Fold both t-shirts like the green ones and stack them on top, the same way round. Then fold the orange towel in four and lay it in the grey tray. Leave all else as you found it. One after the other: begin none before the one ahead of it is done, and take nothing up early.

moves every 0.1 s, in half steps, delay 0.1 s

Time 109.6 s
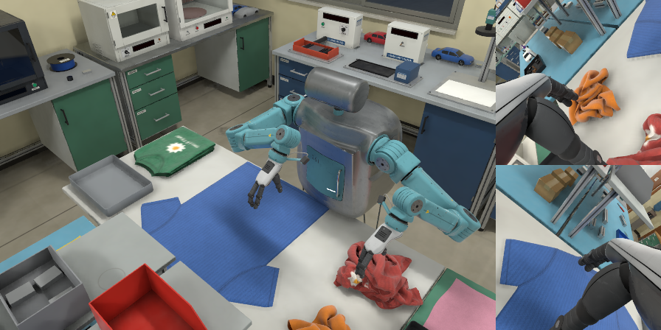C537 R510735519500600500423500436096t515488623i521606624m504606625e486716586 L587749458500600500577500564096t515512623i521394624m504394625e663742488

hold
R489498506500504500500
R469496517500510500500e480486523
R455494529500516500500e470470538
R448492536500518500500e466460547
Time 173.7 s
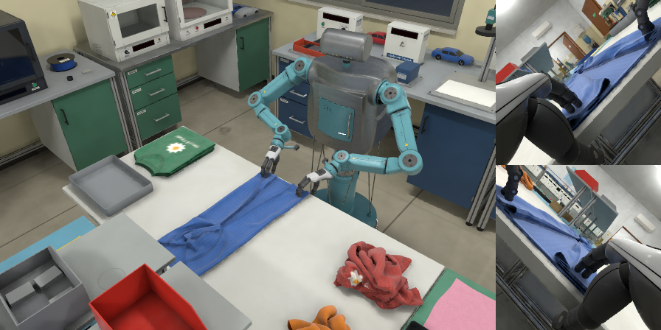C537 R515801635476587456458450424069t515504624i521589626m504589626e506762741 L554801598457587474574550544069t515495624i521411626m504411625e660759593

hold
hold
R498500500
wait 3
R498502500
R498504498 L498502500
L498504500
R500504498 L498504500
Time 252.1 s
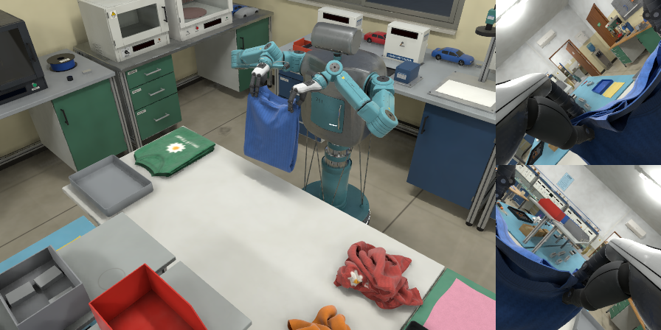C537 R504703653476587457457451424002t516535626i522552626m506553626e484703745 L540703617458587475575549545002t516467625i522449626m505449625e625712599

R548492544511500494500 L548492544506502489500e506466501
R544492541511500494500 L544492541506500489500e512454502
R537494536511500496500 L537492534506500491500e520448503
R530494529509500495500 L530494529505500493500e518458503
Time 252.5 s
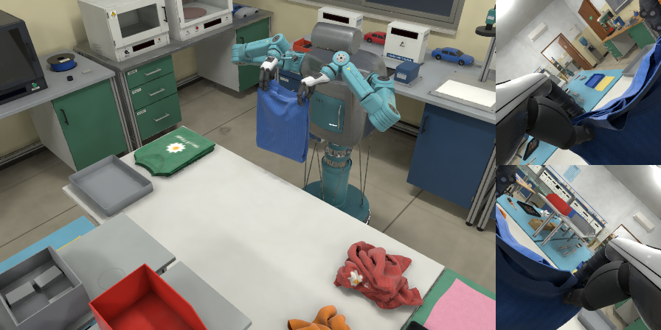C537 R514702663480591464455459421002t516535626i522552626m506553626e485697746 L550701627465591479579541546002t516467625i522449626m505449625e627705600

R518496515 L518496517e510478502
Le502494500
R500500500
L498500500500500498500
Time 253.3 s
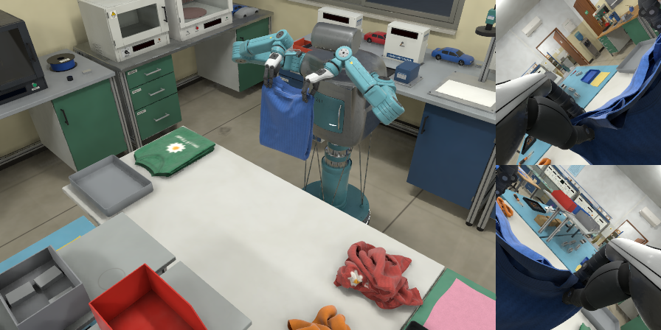C537 R518701667482593468454463419002t516535626i522552626m506553626e486694745 L554701631468593481580537547002t516467625i522449626m505449625e629699600

B503491500
B505482500
B507474500
B509467501
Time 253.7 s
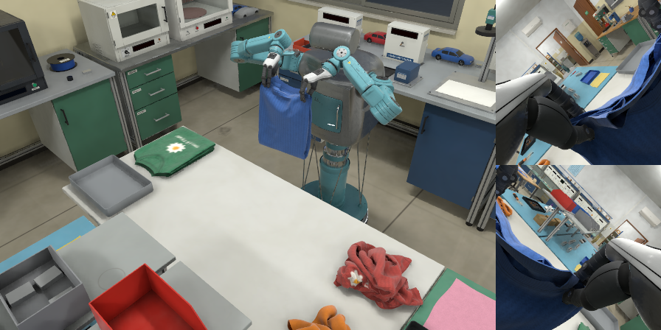C537 R515701668481593468454463419002t516535626i522552626m506553626e483694747 L551701633468593481580537547002t516467625i522449626m505449625e626699602

B511460501
B512454501
B514448500
B515443500
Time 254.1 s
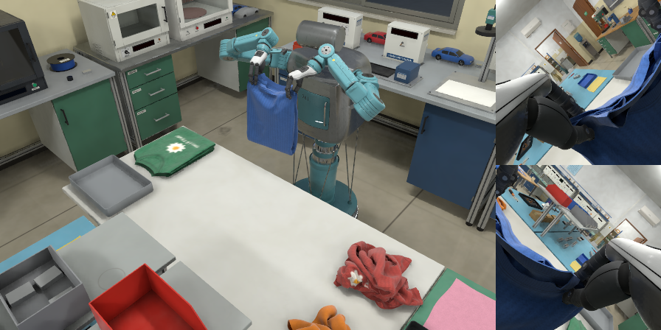C537 R500701677482593468455463419002t516535626i522552626m506553626e467694756 L536701641468593481580537547002t516467625i522449626m505449625e611699611

B516439501
B517437501
B518435501
B518433501
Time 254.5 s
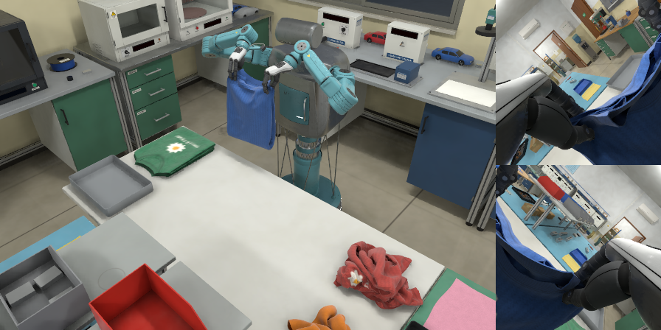C537 R476701690482593468455463419002t516535626i522552626m506553626e443694769 L512701655468593481580537547002t516467625i522449626m505449625e587699624

B518432501
B518433500
B518435500
B517438501
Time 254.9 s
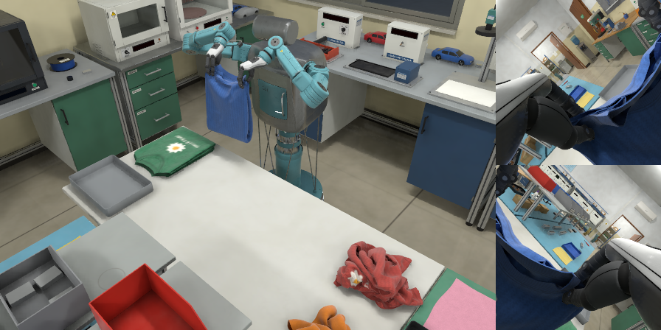C537 R449701706482593467455463419002t516535626i522552626m506553626e416694784 L485701670468593481580537548002t516467625i522449626m505449625e560699639

B516442501
B514446501
B513451501
B512457500
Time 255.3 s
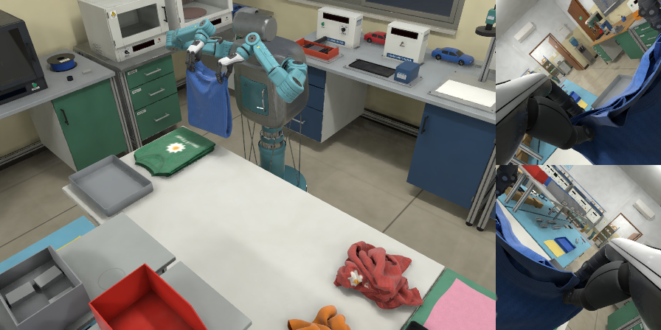C537 R425701718482593467455463419002t516535626i522552626m506553626e393694797 L462701683468593481580537548002t516467625i522449626m505449625e537699653

B510463500
B508470500
B506478501
B504486500
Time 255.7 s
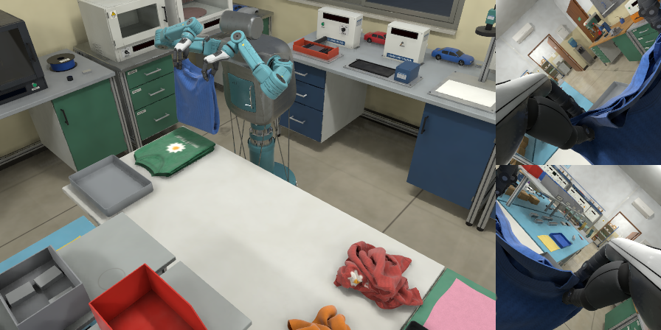C537 R410701727482593467455463419002t516535626i522552626m506553626e377694805 L446701692468593481580537548002t516467625i522449626m505449625e522699661

hold
hold
hold
hold
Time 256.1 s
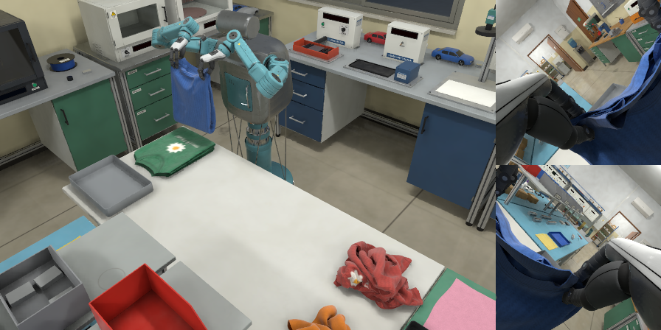C537 R407701728482593467455463419002t516535626i522552626m506553626e374694807 L443701693468593481580537548002t516467625i522449626m505449625e518699663

hold
hold
hold
hold
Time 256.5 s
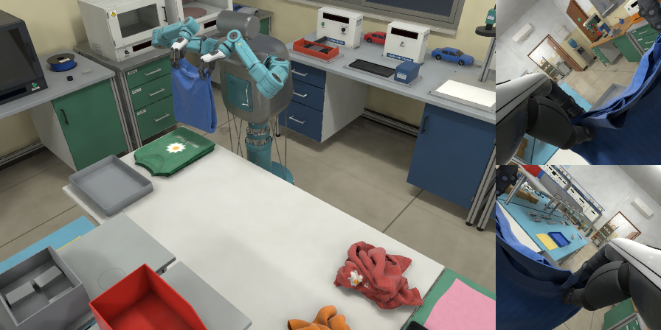C537 R407701728482593467455463419002t516535626i522552626m506553626e374694807 L444701693468593481580537548002t516467625i522449626m505449625e519699663

hold
hold
hold
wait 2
R503512505502500498500 L503512505500500498500e510492500
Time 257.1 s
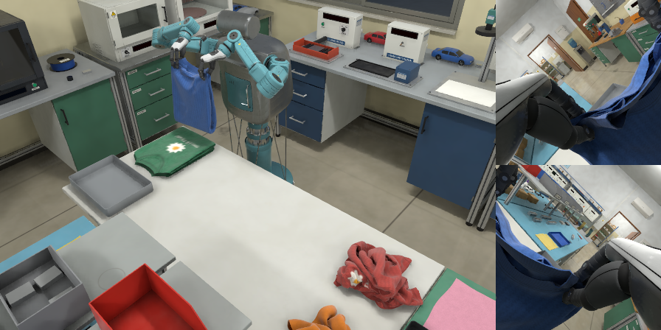C537 R407701728482593467455463419002t516535626i522552626m506553626e374694807 L444701693468593481580537548002t516467625i522449626m505449625e518699663

R507524509505500497500 L505524509503500496500e514490500
R506530511507500497500 L507528509503500494500e511498498
R505530509507500497500 L505530509503500492500e503506496
R501532504507500497500 L501532506505500493500
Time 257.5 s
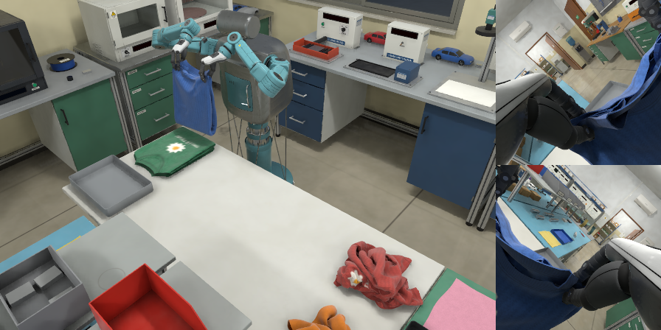C537 R408705730483594470455466418002t516535626i522552626m506553626e374696807 L444705695470594482580535548002t516467625i522449626m505449625e520698663

R500530502507500497500 L497530504505500493500
R496530497507500497500 L496532497
R491530492 L491530491
R482530483 L483528481
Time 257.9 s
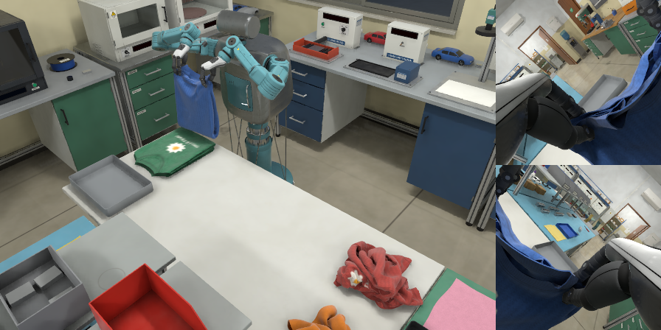C537 R408712731486596474454470416002t516535626i522552626m506553626e373699807 L444712695475595485582530549002t516467625i522449626m505449625e520701662

R476528476 L476528474
R471528469 L470528471
R467528466 L469528469500500498500
R469528469500500498500 L469530469
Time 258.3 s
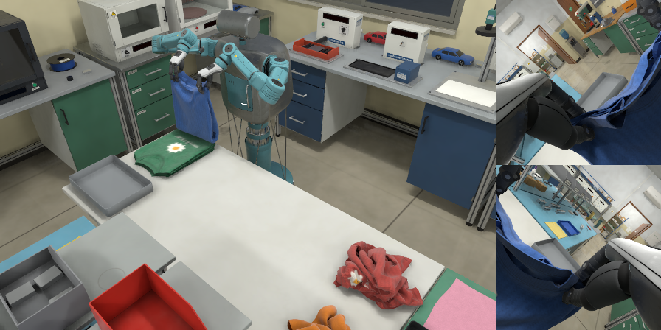C537 R404718726486596475454471416002t516535626i522552626m506553626e372704807 L440718691475596485582529549002t516467625i522449626m505449625e520706661

R469530469502500498500 L469530469502500498500
R469530469504500499500 L469530469503502496500
R469530469504500499500 L469530467503500496500
R469530469502500498500 L469530467503500496500
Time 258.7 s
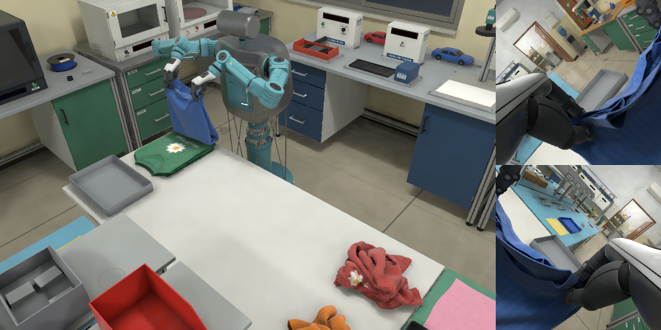C537 R397724719487596477453473416002t516535626i522552626m506553626e372708806 L433725684477596486583527549002t516467625i522449626m505449625e519711661

R467530466502500498500e502512490 L469530467
R467532466504500499500e502510488 L467530466501500496500
R467530466504500499500e502512486 L467532466503500496500
R469532469505500497500e502516486 L467532468503500496500
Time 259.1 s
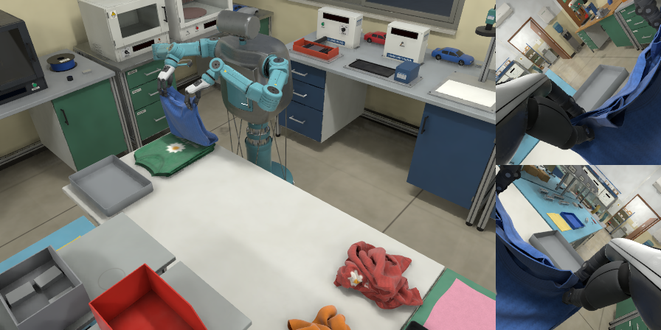C537 R390731712488597480453477415002t516535626i522552626m506553626e372712804 L426731676480597488584524550002t516467625i522449626m505449625e517715661

R469534469e502516488 L469534469503500496500
R469536469504502499500 L471536469503500496500
R469538469505502497500 L471536469503498496500
R471536469505502497500 L471536469503496494500
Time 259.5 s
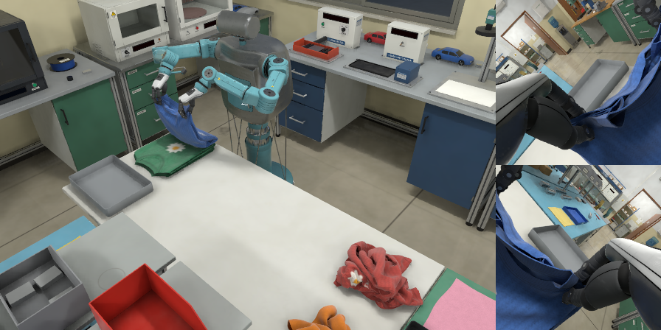C537 R383739705490598483452481414002t516535626i522552626m506553626e373715800 L419739670483598490584520550002t516467625i522449626m505449625e514718662

R472538471505502497500 L470538471503498494500
R472538471505504497500 L470540471503498494500
R472540471504502499500 L472540471503498496500
R472540471506502499500 L472540473503498496500
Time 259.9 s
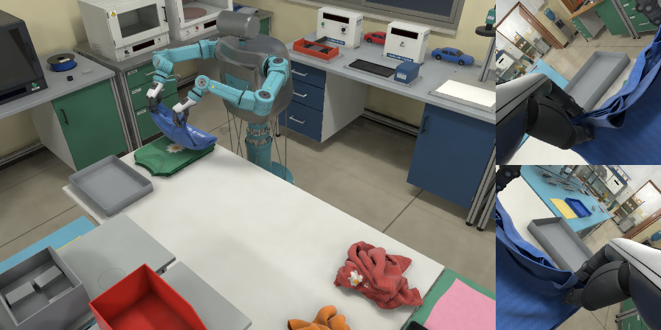C537 R377747698493599487450485415002t516535626i522552626m506553626e374718795 L413747663488599492584515552002t516467625i522449626m505449625e509721664

R472538473505502497500 L474538474503496494500
R474538474505502497500 L474536474503496494500
R474538474505502497500 L474536476503498496500
R476536474504504499500 L476538476503498496500
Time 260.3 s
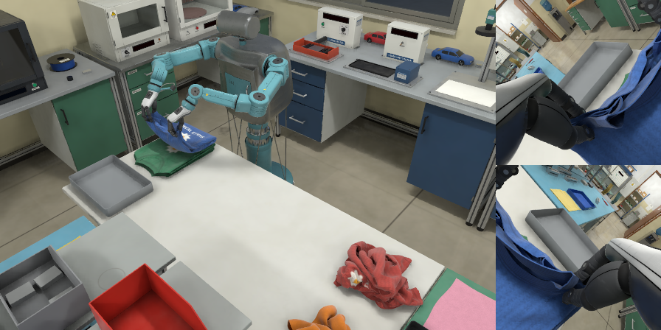C537 R371755693495599491448490415002t516535626i522552626m506553626e377721790 L407755657492599495583510555002t516467625i522449626m505449625e504724666

R477534476504504499500 L476536476503498496500
R477534476504502499500 L477534476503498496500
R477534476504502499500 L477532478503498496500
R479532478502504498500 L479530478501496496500
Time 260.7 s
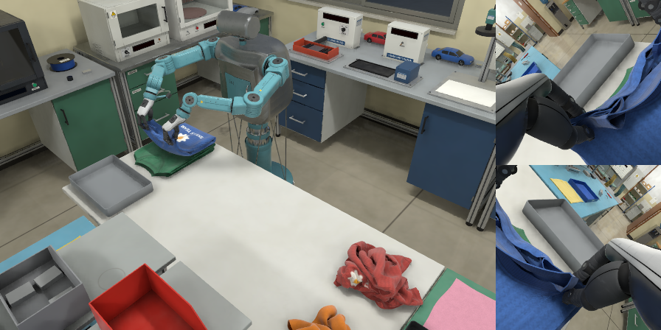C537 R366763687497600495446494416002t516535626i522552626m506553626e380724783 L402763652495600497583506556002t516467625i522449626m505449625e498726669

R479528478502504498500 L479530478501496496500
R481526481502502498500 L481528481501496496500
R481526481502502498500 L481528481502496498500
R482526483502504498500 L482526483502498498500e473492520
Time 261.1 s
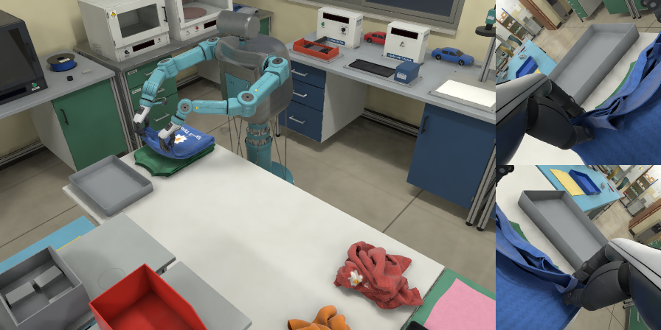C537 R362769683498600498445497417002t516535626i522552626m506553626e384725777 L398770648498600498581503558002t516467625i522449626m505449625e491727674

R484524483502504498500 L484522485502498498500
R486520486502502498500 L484518485500498498500
R488518488 L486518488500498498500
R491512492 L491510491
